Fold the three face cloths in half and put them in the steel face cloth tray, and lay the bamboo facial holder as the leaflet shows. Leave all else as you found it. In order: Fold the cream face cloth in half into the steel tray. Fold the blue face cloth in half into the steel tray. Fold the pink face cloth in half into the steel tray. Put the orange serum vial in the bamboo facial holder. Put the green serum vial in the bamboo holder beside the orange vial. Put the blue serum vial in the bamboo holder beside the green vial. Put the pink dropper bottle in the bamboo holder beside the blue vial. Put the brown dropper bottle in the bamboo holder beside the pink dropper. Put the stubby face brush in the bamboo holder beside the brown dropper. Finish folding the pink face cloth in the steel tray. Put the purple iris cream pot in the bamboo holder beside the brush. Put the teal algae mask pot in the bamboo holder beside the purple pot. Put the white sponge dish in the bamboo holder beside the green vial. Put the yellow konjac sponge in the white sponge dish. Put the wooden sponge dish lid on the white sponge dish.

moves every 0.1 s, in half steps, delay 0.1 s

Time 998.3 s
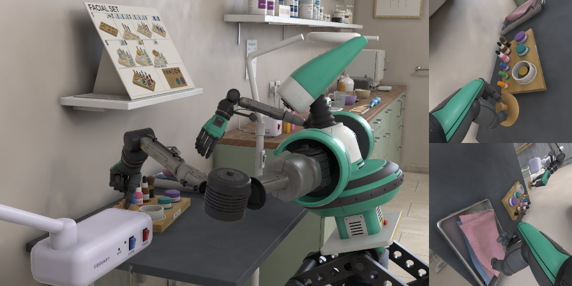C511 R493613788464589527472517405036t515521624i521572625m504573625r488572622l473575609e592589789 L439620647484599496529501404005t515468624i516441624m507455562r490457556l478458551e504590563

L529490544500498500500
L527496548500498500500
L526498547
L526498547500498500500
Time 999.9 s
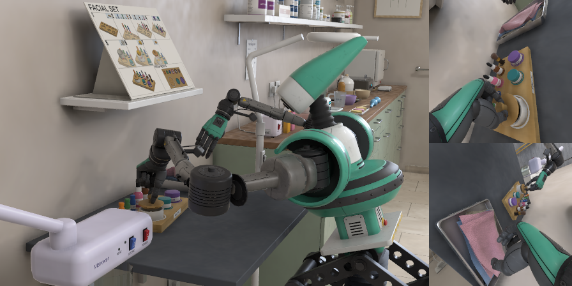C511 R493613788464589527472517405036t515521624i521572625m504573625r488572622l473575609e592589789 L453625674484599496532502405005t515468624i516441624m507455562r490457556l478458551e495591574

hold
L503500499
L503502499498500499500
L501502498
L501504498
L501506498
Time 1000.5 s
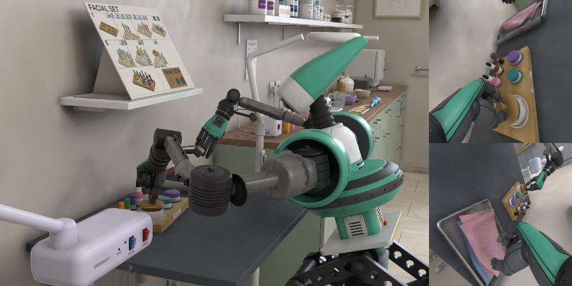C511 R493613788464589527472517405036t515521624i521572625m504573625r488572622l473575609e592589789 L454625674485599496532501405005t515468624i516441624m507455562r490457556l478458551e495591574

L500506500
L500506500
L502508501t502487496i502510497
L502508501
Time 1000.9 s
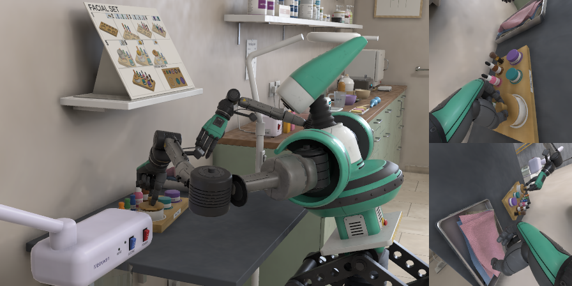C511 R493613788464589527472517405036t515521624i521572625m504573625r488572622l473575609e592589789 L453626673485599496532501405005t515468624i516441624m507455562r490457556l478458551e495591574

L500508500
L500508500
L501508498
L501498498
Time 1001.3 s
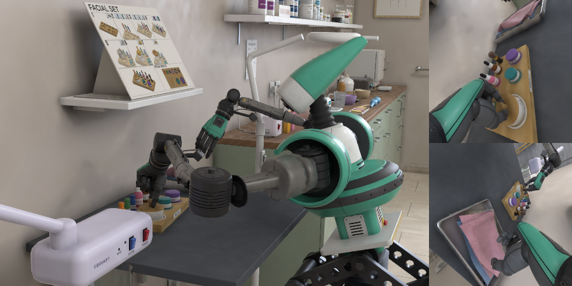C511 R493613788464589527472517405036t515521624i521572625m504573625r488572622l473575609e592589789 L454628674485599496532501405005t516468624i516441625m507455562r490457556l478458551e495592574

hold
hold
L500500500
hold
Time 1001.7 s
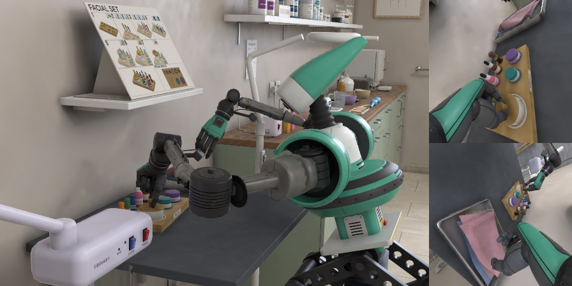C511 R493613788464589527472517405036t515521624i521572625m504573625r488572622l473575609e592589789 L454628674485599496532501405005t516468624i516441625m507455562r490457556l478458551e495592574

hold
Lt501494498i501505498
Lt499500500i500501500
Lt500501500i500499500
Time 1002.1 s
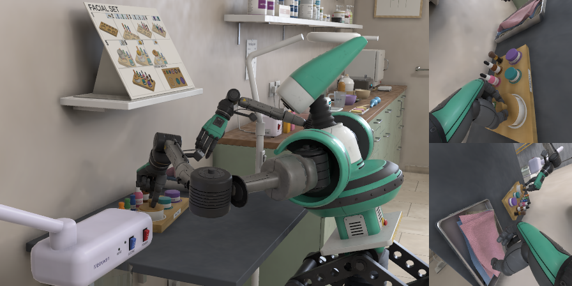C511 R493613788464589527472517405036t515521624i521572625m504573625r488572622l473575609e592589789 L454628674485599496532501405006t516468624i517440625m507455562r490457556l478458551e495592574

Lt500501500i500498500
Lt500502500i500498500
Lt500503500i500497500
Lt500510500i499489500m500501504r500501504l500501503
Lt500516500i499482500m500502507
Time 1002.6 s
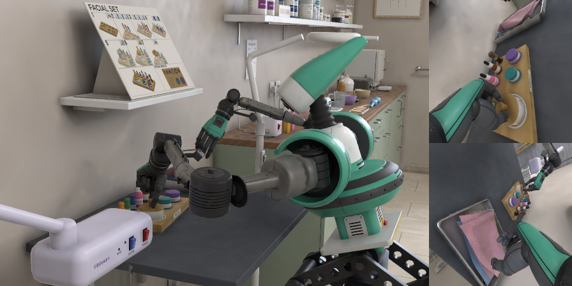C511 R493613788464589527472517405036t515521624i521572625m504573625r488572622l473575609e592589789 L454628674485599496532501405011t515472624i516437625m507455563r490457556l478458551e495592574

Lt500517500i499481500m500502507r500503504l501502506
Li499492500m499500506r500501505l500501503
Lt500501500i500501500m499500505r500501505l500500503
Lt500496500r500500504l500500502
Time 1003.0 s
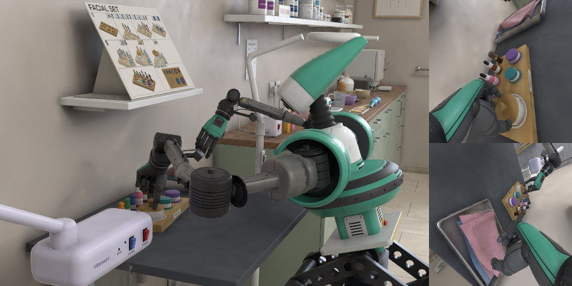C511 R493613788464589527472517405036t515521624i521572625m504573625r488572622l473575609e592589789 L454628674485599496532501405036t515488624i515419625m507457571r490460562l478460556e495592574

Lm500500502
Ll501501502
Lt500493500i500506500m500500499l501501501
Lt501487499i501511499m500500497r500500497l501500498
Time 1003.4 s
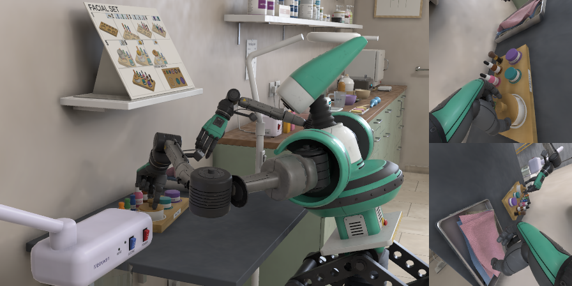C511 R493613788464589527472517405036t515521624i521572625m504573625r488572622l473575609e592589789 L454628674485599496532501405030t515485624i515423625m506457574r490460565l478461559e495592574

Lt501486498i501512498
Lt499505501i499495501m500500502r500500501l500500501
Lt499510501m500500502r500500502l500500502
Lt499509501m500500502r500500502
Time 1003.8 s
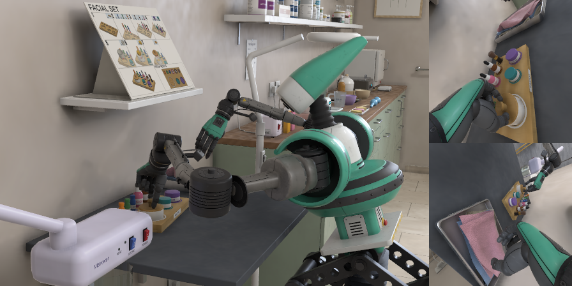C511 R493613788464589527472517405036t515521624i521572625m504573625r488572622l473575609e592589789 L454628674485599496532501405020t515478624i516428625m506457573r490460564l479461558e495592574

Lt500505500i500496500r500500501l500500501
Lt500501500
L503490499i500498500
L504472500
L512456499
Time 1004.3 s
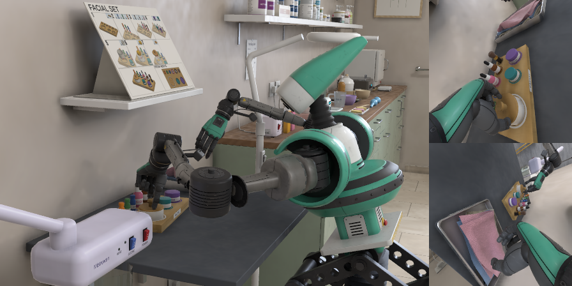C511 R493613788464589527472517405036t515521624i521572625m504573625r488572622l473575609e592589789 L454627674485599496532501405030t515484624i515422625m506457574r490460566l478461559e495592574

L521450497499498502500i500501500
L536452496498496504500
L550456490498494504500
L561458486497494505500
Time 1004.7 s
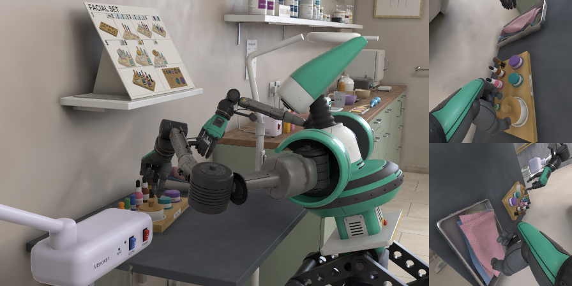C511 R493613788464589527472517405036t515521624i521572625m504573625r488572622l473575609e592589789 L458618673483598495533501406030t515484624i515422626m506457574r490460566l478461559e495589573

L566460484497492505500
L568464485498492504500
L571472484498492499500e511480488
L568476485498492499500
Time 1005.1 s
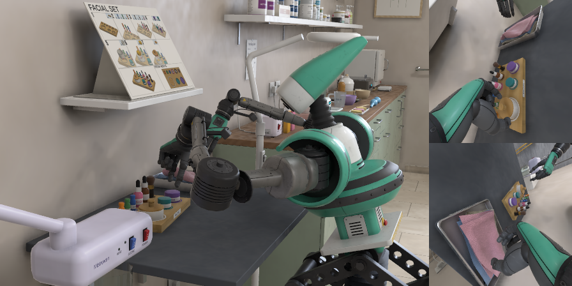C511 R493613788464589527472517405036t515521624i521572625m504573625r488572622l473575609e592589789 L472609670480598493538501408029t515484624i515423626m506457574r490460566l478461559e498586570

L563480487500492500500
L557482489501494498500
L550486490499494497500
L533490492
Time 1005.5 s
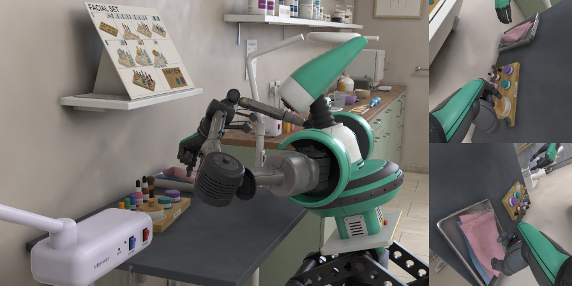C511 R493613788464589527472517405036t515521624i521572625m504573625r488572622l473575609e592589789 L485605667481598492543501410029t515484624i515423626m506457574r490460566l478461559e500583568

L517494497500498500500
hold
hold
hold
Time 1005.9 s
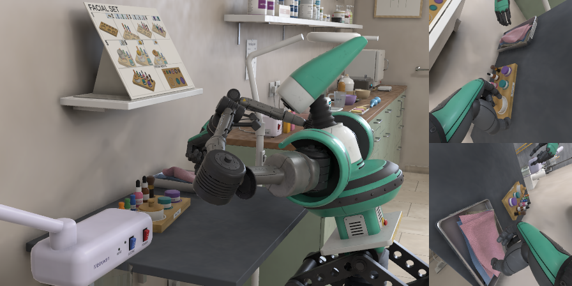C511 R493613788464589527472517405036t515521624i521572625m504573625r488572622l473575609e592589789 L490604666481598491546501411029t515484624i515423626m506457574r490460566l478461559e500582568

R509494491t500495500i500506500m500505500r500506500l500506500
R518488482t500489500i500511500m500511500r500512500l500510500 L500500500
R524482474t500484500i500516500m500515500r500514500l500514499
R528480472r500511500l500510499
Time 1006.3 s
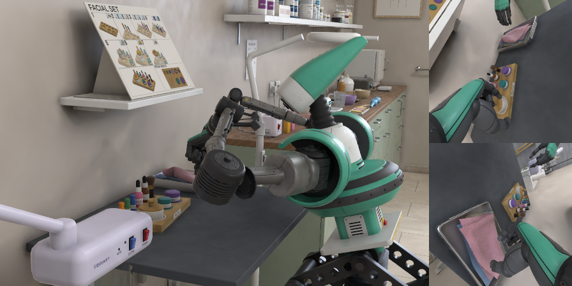C511 R494612786464589527472517405047t515516625i521578625m504578625r488578622l473581609e594589789 L490604666481598491545500411029t515484624i515423626m506457574r490460566l478461559e500582568

R530478468m500506500
R533478465
R537478463l500501500
R538478461
